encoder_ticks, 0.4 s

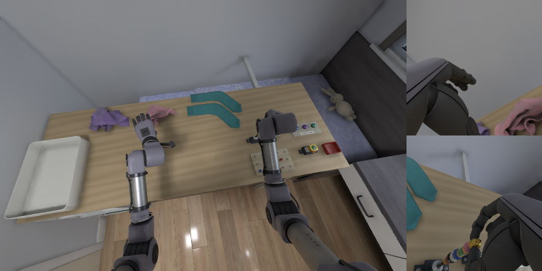R joints 17 9 95 -7 -78 26, 561 -367 995, 0 1 -100, 89 -45 0, 2, tips 15 34 108, 22 57 109, 5 44 63, -12 42 56, -28 40 51. L joints 6 -2 104 150 43 -158, 607 210 1018, 52 24 -82, -80 -21 -57, 96, tips 15 12 123, 26 -105 124, 5 -106 125, -16 -106 122, -40 -102 103. Torso joints 581. Base. Camera 221 -7 1673, 43 -5 -90, -12 -99 0
2240,2146,3128,1964,1157,2349,2,15,34,108,22,57,109,5,44,63,-12,42,56,-28,40,51,2119,2020,3237,3760,2540,246,96,15,12,123,26,-105,124,5,-106,125,-16,-106,122,-40,-102,103,581,0,0,2048

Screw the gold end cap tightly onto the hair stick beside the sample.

2347,2045,2936,1640,988,2846,0,17,44,103,21,46,103,5,45,63,-12,42,56,-27,40,51,2118,2019,3237,3760,2539,246,96,15,12,123,26,-105,124,5,-106,125,-16,-106,122,-40,-102,103,581,0,0,2048
